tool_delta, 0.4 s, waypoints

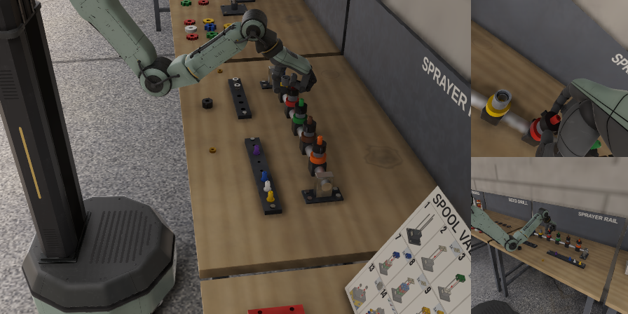R 170 776 1429, 0 100 0, 100 0 6, 19, tips 22 30 128, 23 82 131, 8 54 75, -14 52 67. Base. Camera 1685, 0 58 82, 100 1 0

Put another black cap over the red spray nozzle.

R498497493500500502516t497488508i497512506m500498509r501499506 B501500500
